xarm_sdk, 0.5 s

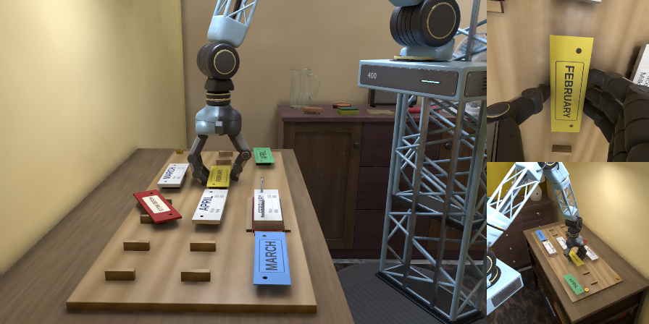R 651 -54 42, 0 -1 -100, 91 -41 1, 52, tips 0 -38 176, 30 37 178, 0 37 178, -30 37 178. Base. Camera 1015 879 367, -40 -87 -28, -91 42 0
arm.set_servo_cartesian([651.0, -53.9, 42.0, 179.7, 0.4, 65.8])
arm.set_gripper_position(290)
arm.move_thumb(0.0, -38.4, 175.9)
arm.move_index(30.3, 37.1, 178.1)
arm.move_middle(0.0, 36.9, 178.1)
arm.move_ring(-30.3, 36.8, 178.1)
base.move(0.0, 0.0, 0.0)

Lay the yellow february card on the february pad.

arm.set_servo_cartesian([649.2, -28.7, 98.6, 179.7, 0.4, 65.8])
arm.set_gripper_position(278)
arm.move_thumb(0.0, -37.2, 175.8)
arm.move_index(30.3, 36.9, 178.1)
arm.move_middle(0.0, 35.9, 178.0)
arm.move_ring(-30.3, 35.8, 178.1)
